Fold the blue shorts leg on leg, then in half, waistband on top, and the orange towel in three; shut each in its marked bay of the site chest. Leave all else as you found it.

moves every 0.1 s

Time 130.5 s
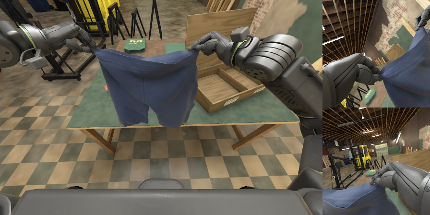C552 R524541341421550536522469592000t514548601i520538604m504532601r492536547l482535543e613567282 L444541342538576553456565438000t512467605i518457606m503458607r490462602l477461592e372550255 E500552

B458500500
B470500500
B484500500
hold
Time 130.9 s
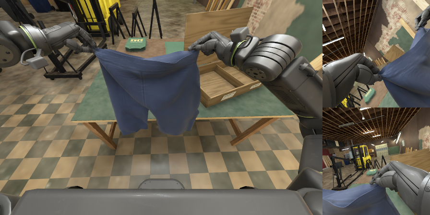C552 R524541342421549536522468592000t514548601i520538604m504532601r492536547l482535543e613568281 L444541342538576553456565438000t512467605i518457606m503458607r490462602l477461592e372550254 E500552

hold
hold
hold
hold
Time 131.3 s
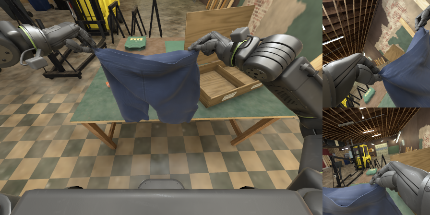C552 R524541341421550536522469593000t514548601i520538604m504532601r492536547l482535543e613567277 L444541341538577552456564438000t512467605i518457606m503458607r490462602l477461592e372550251 E500552

hold
hold
hold
hold
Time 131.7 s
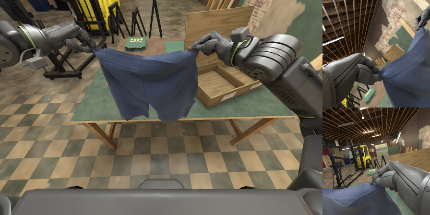C552 R524541341421550536522469592000t514548601i520538604m504532601r492536547l482535543e613567278 L444541342538576552456564438000t512467605i518457606m503458607r490462602l477461592e372550251 E500552

hold
hold
hold
hold
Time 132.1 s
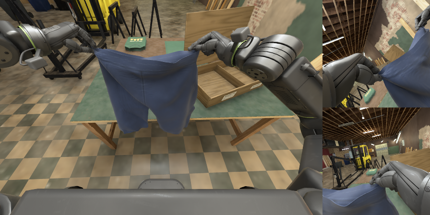C552 R524541341421550536522469592000t514548601i520538604m504532601r492536547l482535543e613567278 L444541341538576552456565438000t512467605i518457606m503458607r490462602l477461592e372550251 E500552

R501505497 L501505497
R501512495 L500512494499499501500
R501521490 L500521490498499502500
R501527487 L500527487497498502500
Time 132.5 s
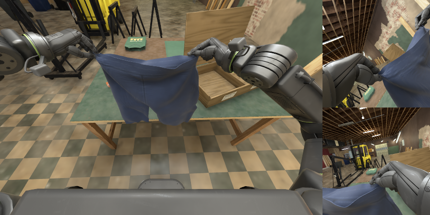C552 R525546339421550536522469592000t514548601i520538604m504532601r492536547l482535543e614569276 L443546339536578552455563436000t512467605i518457606m503458607r490462602l477461592e371550249 E500552

R501532486 L501531486497498502500
R501534488 L501533488497498502500
R501534492500499499500 L500534491497498502500
R501534495 L500535494497498502500
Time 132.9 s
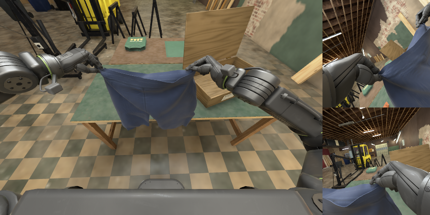C552 R525558336421550536522468592000t514548601i520538604m504532601r492536547l482535543e617574270 L443558336533580550456560433000t512467605i518457606m503458607r490462602l477461592e371550244 E500552

R500534497500499497500 L501534497496498502500
R500534498500500495500 L501534498496497502500
R500535498500500493500e500508493 L501534499496497502500
R501535498500500493500 L501535498497497503500
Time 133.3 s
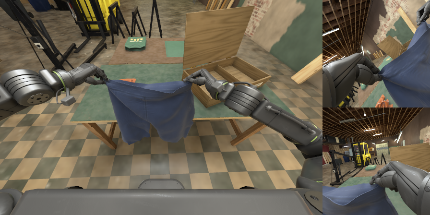C552 R524571336424554535520467592000t514548601i520538604m504532601r492536547l482535543e617578266 L443570336530583547457556429000t512467605i518457606m503458607r490462602l477461592e370551243 E500552

R501535498500500493500 L501535499497497503500
R500535499500500493500 L501535499497497502500
R500535499499500493500 L501535499496497502500
R500535499499500493500 L501535499496497502500
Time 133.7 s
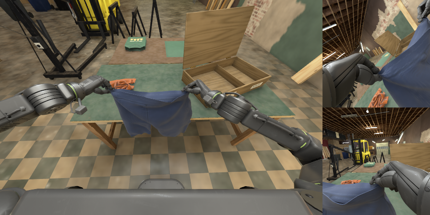C552 R524583336428560535517466593000t514548601i520538604m504532601r492536547l482535543e617582263 L443583336526586545458552425000t512467605i518457606m503458607r490462602l477461592e371553244 E500552

R500535498500501493500 L501535498496497502500
R500535498500500493500 L501535498497497502500
R500535498500500493500 L500535498497497502500
R500535499500500493500e496510496 L500535499497497502500
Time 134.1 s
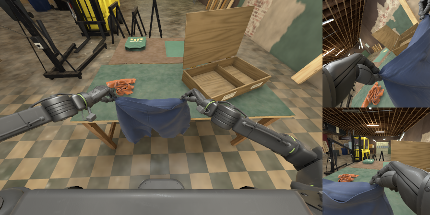C552 R525596336434566535514465593000t514549601i520538604m504532600r492536547l482535543e615587261 L443596336522588542459548422000t513467605i518457606m503458607r490462602l477461592e371557247 E500552

R500535499500500493500 L501535499496497502500
R500534499500501494500 L501535499496497502500
R500534499500500494500 L500535499497497502500
R500535499500500495500 L500534499498498502500
